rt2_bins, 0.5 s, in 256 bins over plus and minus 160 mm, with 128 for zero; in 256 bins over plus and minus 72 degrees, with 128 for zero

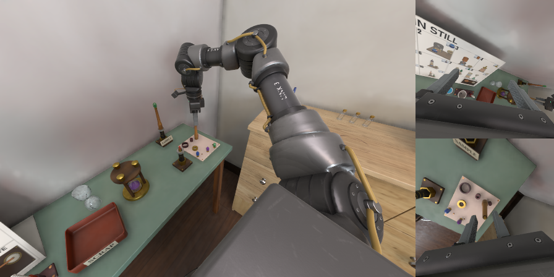R 594 -407 123, 0 0 -100, 83 -56 0, 34. L 488 347 328, 59 -23 -78, 22 -88 43, 110. Base. Head -42 39. Camera 114 -57 493, 58 -52 -63, -67 -74 0

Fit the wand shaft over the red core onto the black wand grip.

0 129 129 90 128 128 128 177 128 128 128 128 128 128 0 128 128 128 128 128
